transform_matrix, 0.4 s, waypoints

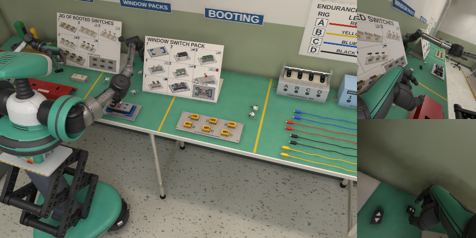R 788 -214 40, 0 -1 -100, 99 -16 0, 20, tips 15 22 124, 15 71 126, 7 44 74, -10 40 66, -21 39 59. L 483 155 144, -58 -58 -57, -70 71 -1, 17, tips 15 -24 124, 15 -69 125, 6 -43 74, -10 -40 66, -21 -39 60. Base. Camera -648 -1036 1338, 60 27 -75, 35 -93 -6
right matrix: 0.161 0.987 0.001 0.788 0.987 -0.161 -0.011 -0.214 -0.010 0.002 -1.000 0.040; gripper: 0.020; thumb: 0.015 0.022 0.124; index: 0.015 0.071 0.126; middle: 0.007 0.044 0.074; ring: -0.010 0.040 0.066; little: -0.021 0.039 0.059
left matrix: -0.410 -0.700 -0.585 0.483 -0.395 0.714 -0.578 0.155 0.822 -0.006 -0.569 0.144; gripper: 0.017; thumb: 0.015 -0.024 0.124; index: 0.015 -0.069 0.125; middle: 0.006 -0.043 0.074; ring: -0.010 -0.040 0.066; little: -0.021 -0.039 0.060
base: 0.000 0.000 0.000

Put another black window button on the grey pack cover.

right matrix: 0.152 0.988 0.001 0.788 0.988 -0.152 -0.011 -0.214 -0.010 0.002 -1.000 0.013; thumb: 0.015 0.022 0.125
left matrix: -0.410 -0.700 -0.585 0.483 -0.395 0.714 -0.578 0.155 0.822 -0.005 -0.569 0.144; index: 0.015 -0.070 0.126; little: -0.021 -0.039 0.059
